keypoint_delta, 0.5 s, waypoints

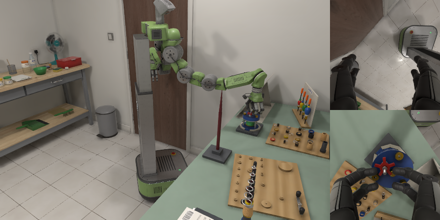R 562 692 1443, 0 100 0, -22 0 98, 29, tips 19 -22 130, 18 23 131, -18 23 131, -18 -22 131. L -126 696 2303, 0 100 0, 19 0 -98, 126, tips 18 74 147, 18 -74 147, -18 -74 147, -18 74 147. Base. Camera 820, -1 41 91, 100 3 0

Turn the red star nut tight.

R495502479454501508546501493t500500500i500500500m500500500r500500500 L500500500 B500500500
